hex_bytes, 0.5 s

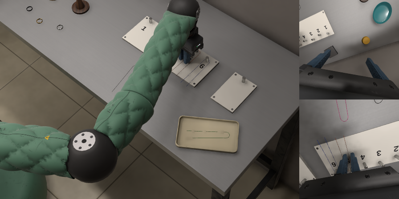R 28 1214 937, 0 100 0, -70 0 71, 11. L -78 1048 1226, 0 100 0, -25 0 97, 110. Camera 2054, -5 84 54, 100 6 0

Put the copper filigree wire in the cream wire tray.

8007FA8027FD80B800F91800800800800800800000
